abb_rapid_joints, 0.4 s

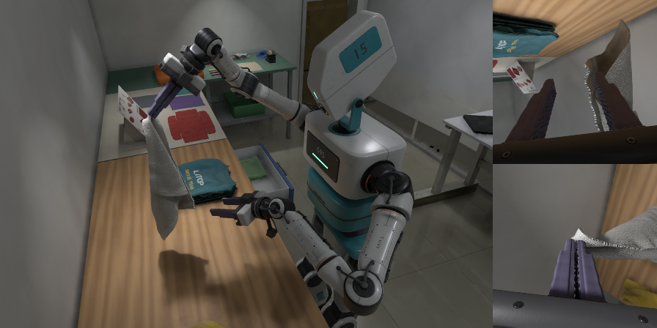R joints 123 15 -68 56 -112 98 127, 640 -145 1410, 72 -2 -69, -69 1 -72, 3. L joints 66 41 -72 124 40 -42 38, 493 -46 1074, 54 -74 -39, 81 59 0, 55. Torso joints 393. Base. Camera 664 809 1822, -25 -79 -56, -94 33 -4
T_ROB_R: MoveAbsJ [122.7,15.1,-68.2,55.6,-112.0,97.7,127.3], vmax, fine, tool0;
T_ROB_R: g_MoveTo 2.7;
T_ROB_L: MoveAbsJ [66.1,41.4,-72.3,124.4,40.3,-41.8,38.5], vmax, fine, tool0;
T_ROB_L: g_MoveTo 54.8;
Set_torso [393.0];
Set_base [0.0,0.0,0.0];

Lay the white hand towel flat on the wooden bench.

T_ROB_R: MoveAbsJ [122.7,15.1,-68.2,55.6,-112.0,97.6,127.4], vmax, fine, tool0;
T_ROB_R: g_MoveTo 0.0;
T_ROB_L: MoveAbsJ [66.1,39.1,-72.5,121.6,39.6,-41.9,38.3], vmax, fine, tool0;
Set_base [-0.1,0.0,0.0];
